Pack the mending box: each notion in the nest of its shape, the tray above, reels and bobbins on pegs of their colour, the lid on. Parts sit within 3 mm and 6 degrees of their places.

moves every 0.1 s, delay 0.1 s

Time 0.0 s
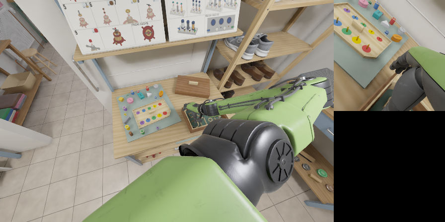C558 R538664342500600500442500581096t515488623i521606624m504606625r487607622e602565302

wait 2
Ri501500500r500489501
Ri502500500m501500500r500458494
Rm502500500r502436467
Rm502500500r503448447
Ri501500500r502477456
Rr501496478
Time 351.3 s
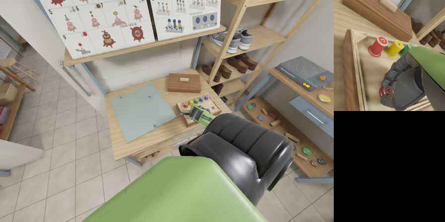C558 R546680350504600499528500596012t514532625i524557626m506560626r490542558e587611275

Rt501504499i499498499m500497499
Rt500501500i500501500m500499500
Rt500498500i500502500m500502500
Rt500497500i500503500m500503500
Rt500496500i500504500m500504500
Rt500492500i500511500m500508500r500499502
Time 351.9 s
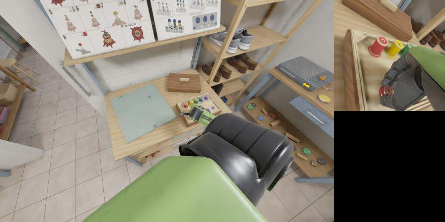C558 R546680350504600499527500596015t514530624i524559625m506562626r490542558e588611275

Rt501491500i500512500r500499505
Rt501491500i500512500m500504500r500499505
Rr500499505
Rt501497500r500499504
R500496500t501501500i500501500
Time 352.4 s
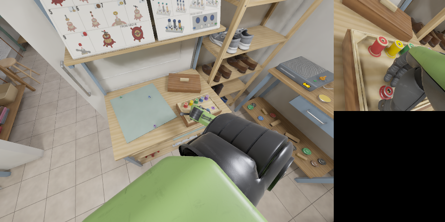C558 R546680350504600499527500596035t515521624i524572625m506569626r490541563e588611275

R500489500501500499500t500505500m500498499
R496482499502497499500t500510499i500497500m500496499r500500498
R489479497502494499500m500496499r500500497
R479483495501490500500t500499500i500499500m501501500r500500501
R468490493500487501500t500496501i500498501
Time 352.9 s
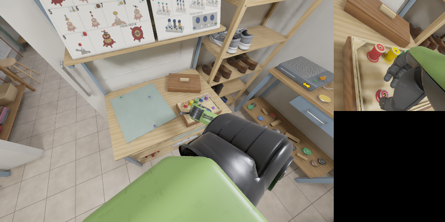C558 R544673350505600501523497597025t515528624i524571625m506566625r490540564e590608277

R459497492499484502500t500496501
R454501491499483502500i500498500
R452504490499482502500
R452506490499482501500
R451507490499483501500
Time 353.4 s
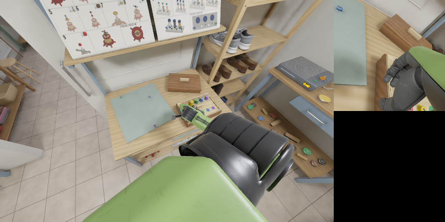C558 R523671346502600502496499600029t515525624i524569625m507569625r490540566e579619271

R450508489499483501500
R449508489499483500500
R450508489499484500500
R452507489500485501500
R456506490500486501500
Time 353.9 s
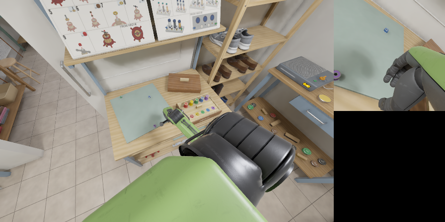C558 R498675341502600500466500594029t515525625i524569625m507569625r490540566e555631263

R461504491500488501500
R465503492500489500500
R475503494500492500500
R487501497
hold
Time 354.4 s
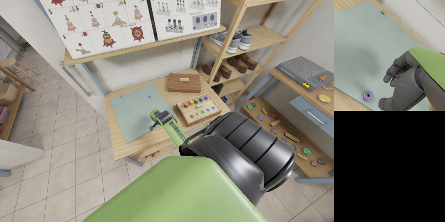C558 R479677337501600501447500585029t515525625i524569625m507569625r490540566e538635260

hold
hold
hold
R497508496500500501500t500496500i500504500m500504500
R495517494499499501500t500495500i500505500m500506500
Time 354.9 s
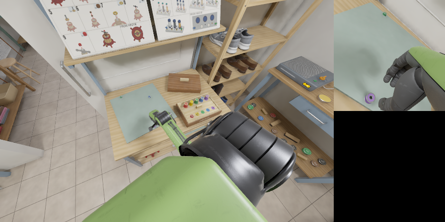C558 R478677337501600501446500584029t515525625i524569625m507569625r490540566e537635259

R496522495
R499522498
R500520500
R500516500
R500511500
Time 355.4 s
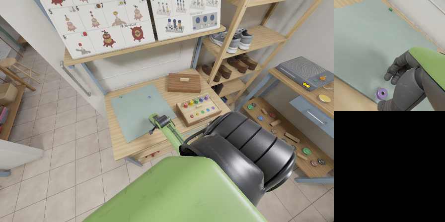C558 R477688335500600500446500584039t515520624i524574625m507574625r490540566e536635258

R500508500
R500504500
hold
hold
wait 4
Rt500507500i500495500m500495500
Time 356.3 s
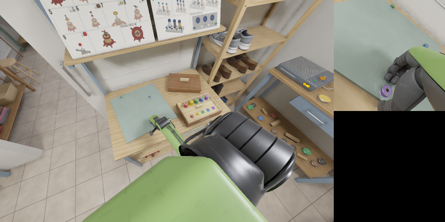C558 R477691335500600500446500584039t515520624i524574625m507574625r490540566e536635258

hold
Ri500495500
Rt500505500i500495500m500495500
Rt500504500i500495500m500495500
Rt500504500i500495500m500495500
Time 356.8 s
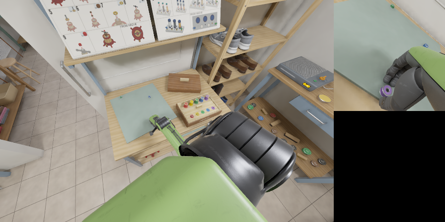C558 R477691335500600500446500584025t515528625i524567625m507568625r490540566e536635258

Rt500504500i500495500m500495500
Rt500504500i500495500m500495500
Rt500505500i500495500m500495500
Rt500501500i500499500m499500500
Rt500506498i500498499m499498499r500500499
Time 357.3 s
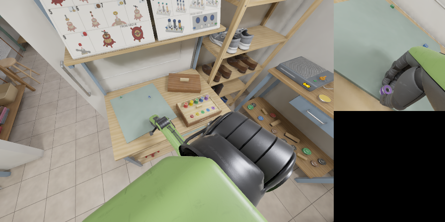C558 R477691335500600500446500584015t515531625i524561626m507562626r490540566e536635258

Rt501509497i499497498m499497498r500500497
Rt501507498i499497499m500497499
Ri499496499m500496498r500500497
Rt500506499m500496499r500500497
Rr500500497
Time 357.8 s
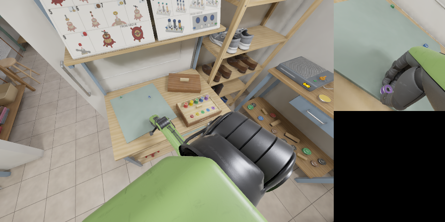C558 R477691335500600500446500584013t515533624i524561625m506562625r490540563e536635258

Rt500507498r500500497
R500496500r500501498
R500489500r500501498
R499482501
R496475505r500501498
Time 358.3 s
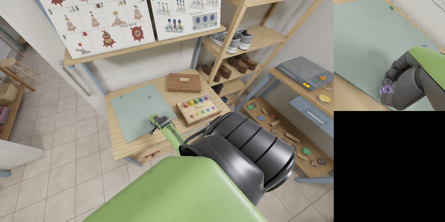C558 R477688335500600500446500584013t515533624i524561625m506561625r490541559e536635258

R489473513
R481474523500499500500
R474479531
R470483536
R468486538500499500500
